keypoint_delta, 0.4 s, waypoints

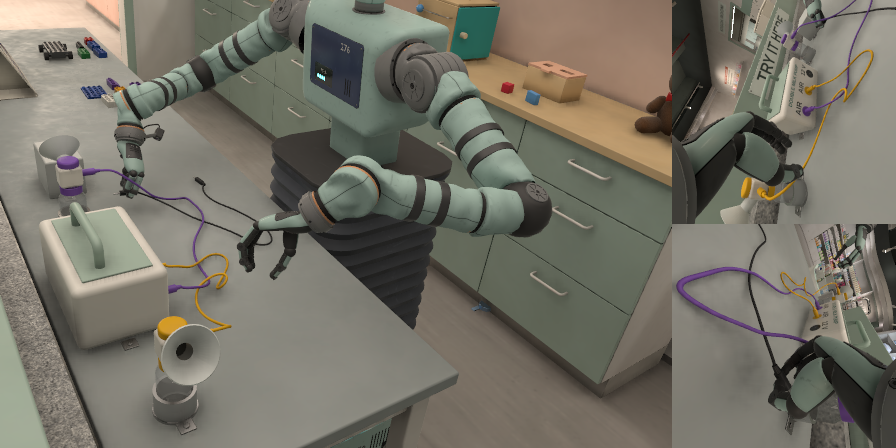R -390 670 1180, -30 94 -17, 48 0 -88, 2, tips 14 28 90, 15 48 92, 6 38 54. L -54 556 791, -22 94 -25, 96 17 -21, 26, tips 12 -20 105, 18 -59 105, 4 -59 105. Base. Camera 708, 6 51 86, 99 -11 0

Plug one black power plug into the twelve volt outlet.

R459491591507502492505502501t501505498i501495498m500500499 L500500500504500500496499502t500500500i500500500m500500500
